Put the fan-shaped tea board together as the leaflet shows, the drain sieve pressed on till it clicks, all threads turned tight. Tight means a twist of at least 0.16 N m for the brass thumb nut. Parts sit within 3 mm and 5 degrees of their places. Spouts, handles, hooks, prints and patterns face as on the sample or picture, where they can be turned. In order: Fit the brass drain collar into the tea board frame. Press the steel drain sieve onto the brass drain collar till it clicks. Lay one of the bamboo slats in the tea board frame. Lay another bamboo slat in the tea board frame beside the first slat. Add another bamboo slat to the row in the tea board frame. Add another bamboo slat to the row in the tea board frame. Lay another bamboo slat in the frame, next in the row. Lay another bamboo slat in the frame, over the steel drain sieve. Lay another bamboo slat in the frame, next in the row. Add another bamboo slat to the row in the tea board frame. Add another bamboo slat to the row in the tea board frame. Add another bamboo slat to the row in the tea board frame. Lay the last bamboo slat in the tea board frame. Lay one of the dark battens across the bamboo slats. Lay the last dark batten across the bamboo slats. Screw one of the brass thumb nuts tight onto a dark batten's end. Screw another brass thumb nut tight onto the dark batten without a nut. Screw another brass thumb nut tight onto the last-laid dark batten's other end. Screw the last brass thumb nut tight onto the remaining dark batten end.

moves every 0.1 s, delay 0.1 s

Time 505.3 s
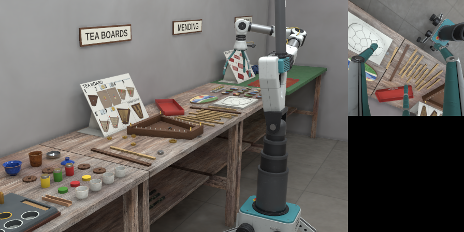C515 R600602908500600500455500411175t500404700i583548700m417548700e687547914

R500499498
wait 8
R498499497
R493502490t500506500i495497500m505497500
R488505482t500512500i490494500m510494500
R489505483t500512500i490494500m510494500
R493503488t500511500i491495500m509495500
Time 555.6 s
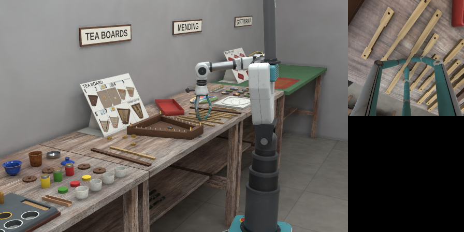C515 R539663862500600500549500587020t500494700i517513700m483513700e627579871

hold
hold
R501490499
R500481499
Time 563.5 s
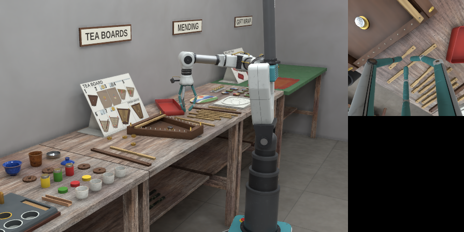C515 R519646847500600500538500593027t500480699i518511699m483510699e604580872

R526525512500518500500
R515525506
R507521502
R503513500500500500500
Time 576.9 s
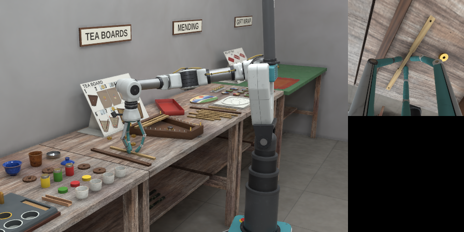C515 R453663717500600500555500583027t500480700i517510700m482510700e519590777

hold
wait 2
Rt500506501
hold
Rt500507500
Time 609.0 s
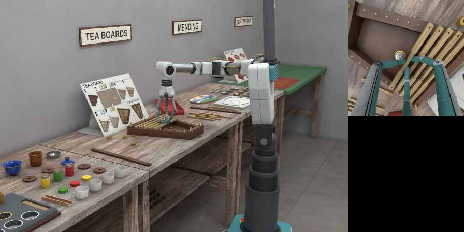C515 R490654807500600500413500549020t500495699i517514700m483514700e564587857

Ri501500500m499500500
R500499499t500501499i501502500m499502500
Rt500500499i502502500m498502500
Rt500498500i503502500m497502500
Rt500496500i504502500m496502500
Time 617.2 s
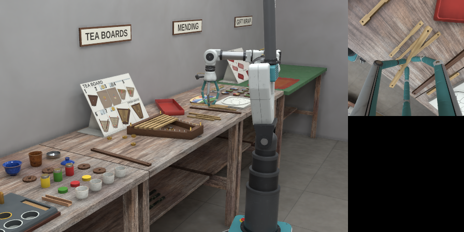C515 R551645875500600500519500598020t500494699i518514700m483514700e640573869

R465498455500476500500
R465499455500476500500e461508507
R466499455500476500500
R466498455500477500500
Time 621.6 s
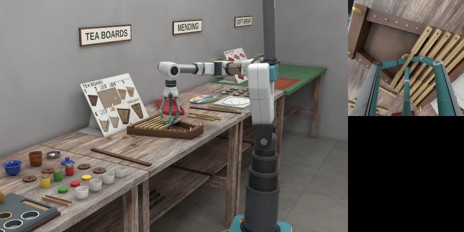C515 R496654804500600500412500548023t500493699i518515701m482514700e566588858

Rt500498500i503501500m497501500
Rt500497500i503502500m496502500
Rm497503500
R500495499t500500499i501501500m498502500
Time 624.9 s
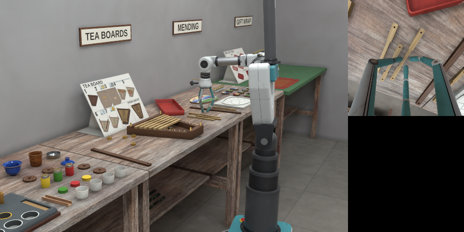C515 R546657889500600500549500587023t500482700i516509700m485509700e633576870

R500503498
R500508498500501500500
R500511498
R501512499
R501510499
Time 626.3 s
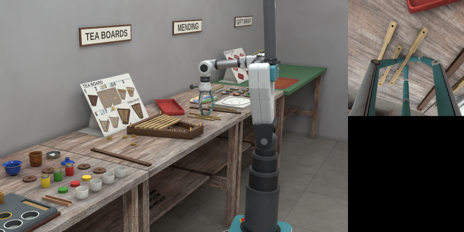C515 R546663889500600500550500587019t500487700i516509700m485509700e633577871

Rt500508499
Rt500509498
Rt500510497i500499499
Rt500509496
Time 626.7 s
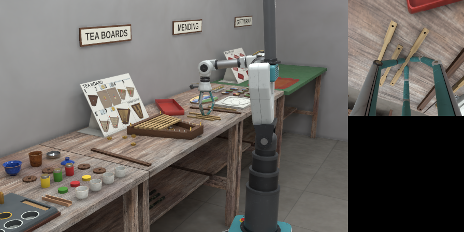C515 R546663889500600500550500587018t500492700i516511700m485511700e633577871

Rt500507496
Rt500504497
Rt500502498
hold
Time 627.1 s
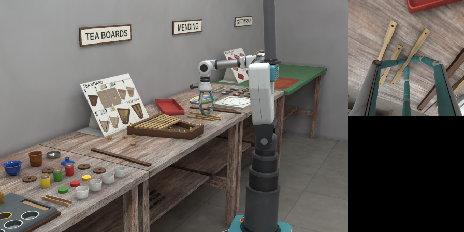C515 R546663889500600500550500587018t500493698i516512700m485512700e633577871

hold
Rt500499502
R500494498t500501502
R500486498t500503502
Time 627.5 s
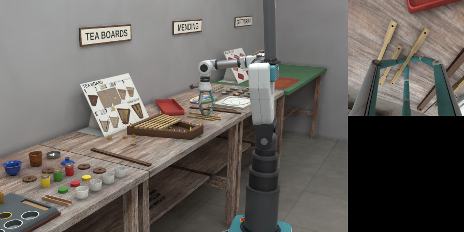C515 R546663889500600500550500587019t500490700i516511700m484511700e633577871

R500474498500499500500t500505500
R500461497500497500500t500505499
R496457491500492500500t500504497
R490461479500486500500
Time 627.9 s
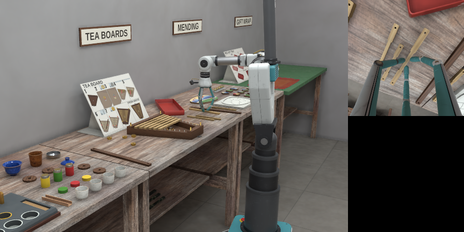C515 R545653888500600500547500588018t500491701i516511699m484511700e633576870

R484470468500480500500
R480480460500477499500
R478488456500476499500e480503504
R476493454500476500500e478501504
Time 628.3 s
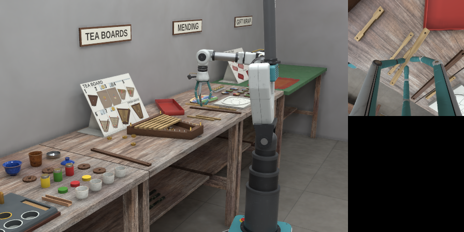C515 R540645878500600500528500596018t500491700i516511699m484511700e630576871

R476495454500476500500e476503503
R477497454500476500500
R477498454499476500500
R477499454499476500500
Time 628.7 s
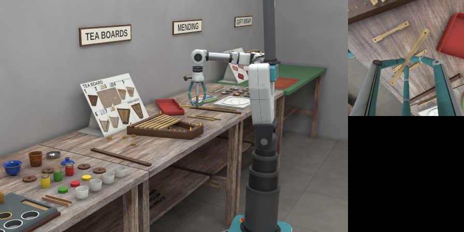C515 R533644863500600501500499600018t500491700i516511699m484511700e622577872

R477499454499476500500
R477499454500476500500
R477499454500476500500
R476499454500476500500
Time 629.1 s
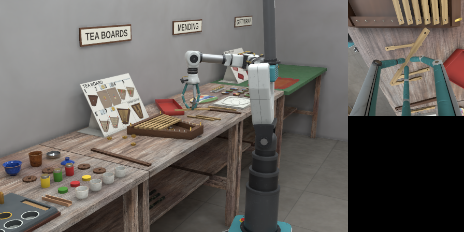C515 R525644848501600500472500596018t500491700i516511699m484511700e611579872

R476499454500477500500
R477498454500477501500e462504494
R477498454499476501500e463503493
R477498454499476501500
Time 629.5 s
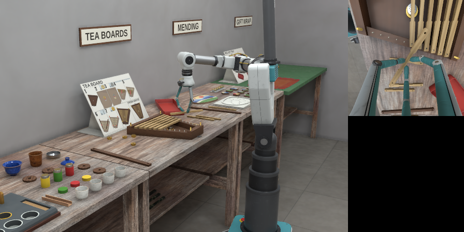C515 R517644833500600500447500585018t500491700i516511699m484511700e598582871

R477499454500476500500
R477500454500476500500
R477501454500476500500
R477502454500476500500
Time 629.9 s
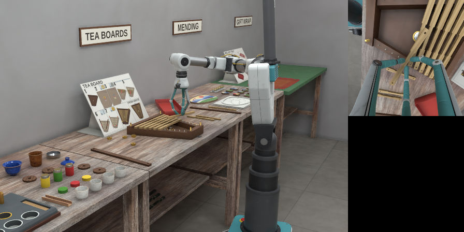C515 R509645818500600500425500567018t500491700i516511699m484511700e584583867

R478504457500480500500
R481508462
R486511472
R493513483
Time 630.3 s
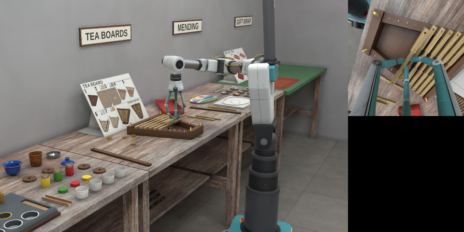C515 R502647804501600500413501550018t500491700i516511699m484511700e570585861

R497510493500500501500
R500506497
hold
hold
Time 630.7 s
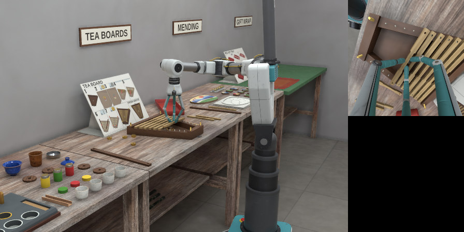C515 R501650801500600500413500550018t500491700i516511699m484511700e567587859

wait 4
R500500499501499499500
R500501499502499499500
R500503498502499499500
R500504498
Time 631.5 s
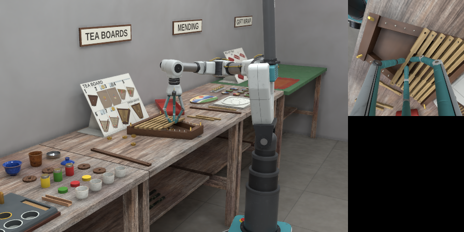C515 R501651801501600501413500549018t500491700i516511699m484511700e567587859

R500504499
R500504499
R501504499
R501505498
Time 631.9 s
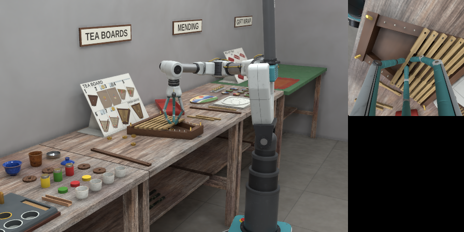C515 R501652801501600502413500549018t500491700i516511699m484511700e566588858

hold
R501502499
hold
hold
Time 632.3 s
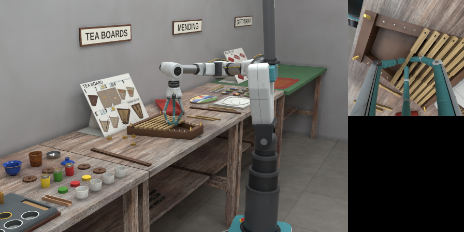C515 R501654801501600502413500549018t500491700i516511699m484511700e566589858

hold
R500499499
Rt500501500
Rt500501500i500499500m500499500
R500499499t500499500i501500500m499500500
Ri501501500m499501500
Rt500498500i502501500m498501500
Rt500498500i503502500m497502500
Ri502501500m498501500
hold
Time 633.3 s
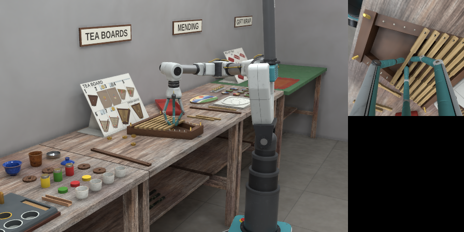C515 R501654801501600502413500549024t500488700i518512699m482512700e566589858

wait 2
R500490500t500495500i503501500m497502500
R502481503500501500500t500493500i504501500m496501500
R510475516500506500500i503500500m498500500
R520475531500511500500i499499500m501498500
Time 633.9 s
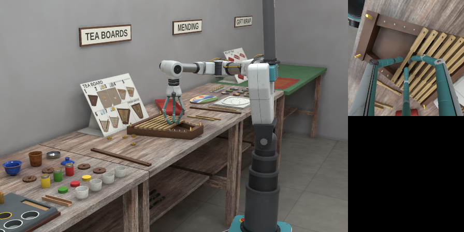C515 R501651802501600502413500549032t500482700i521513699m479513700e566588858

R530480546500516500500i497498500m503497500
R535486554500518500500i496498500m504498500
R537492558501520500500i497498500e561489522
R537496559501520500500
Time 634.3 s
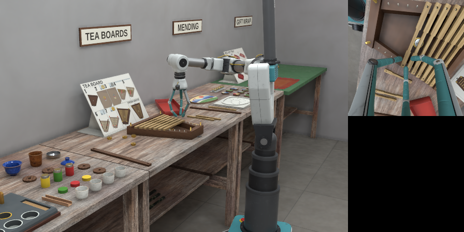C515 R510645818501600501423500564028t500481700i518511699m482510700e579584865

R537498559501520500500
R538499559500520500500
R538498559500520500500
R537498559500521500500
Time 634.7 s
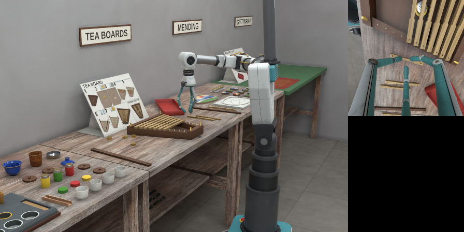C515 R522645838501600501440500580026t500481700i517510699m483510700e600581871

R537498560501521500500
R537499560501520500500
R538498560501520500500
R538498560501520500500
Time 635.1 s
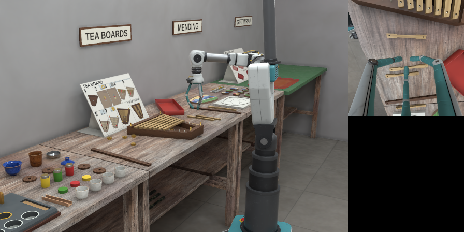C515 R535644862501600501464500593026t500481700i517510699m483510700e623577872

R538498559500520500500
R537499559500520500500
R537498559500520501500
R537498560501520501500
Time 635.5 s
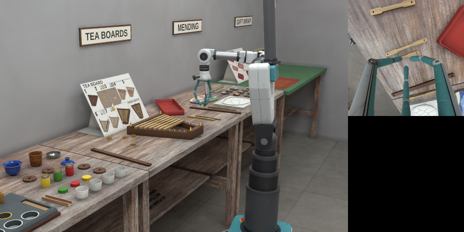C515 R546644880501600500483500599026t500481700i517510699m483510700e632575871

R538498560501520500500
R537498560501520500500
R538498559501520500500
R538499559501520500500
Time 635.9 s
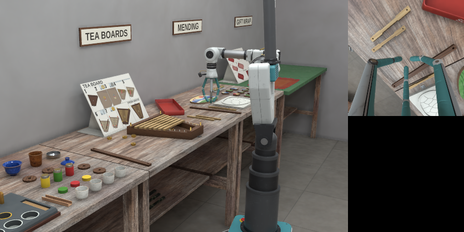C515 R558644901501600500507500600026t500481700i517510699m483510700e640572869

R538500559501520500500
R537503559501520500500
R535509556501520501500
R531515550501518501500
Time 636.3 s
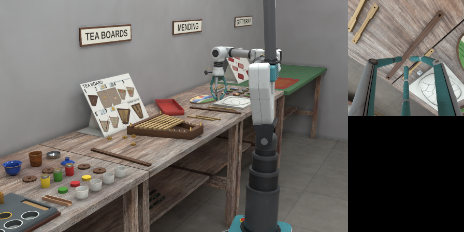C515 R570645921501600500530500595026t500481700i517510699m483510700e642571868

R524522537501513500500
R516527524
R509525511
R505519504
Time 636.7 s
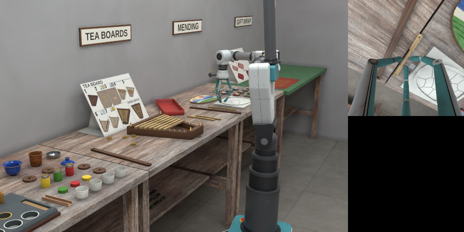C515 R577653934500600499543500590026t500481700i517510699m483510700e640573869

R502510500
hold
hold
hold
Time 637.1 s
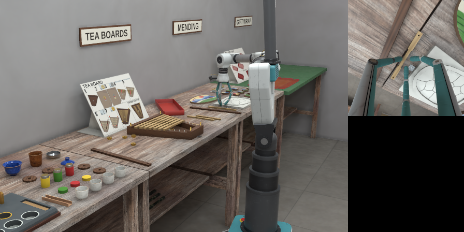C515 R578657935501600500543500590026t500481700i517510699m483510700e639574869

hold
R501503497
R502507496
R502511496
R501511497
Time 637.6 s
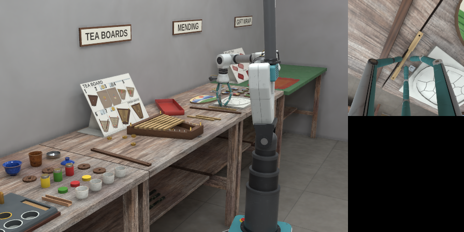C515 R578659935501600500543500590026t500481700i517510699m483510700e639574869

R501510498
R500508498
hold
hold
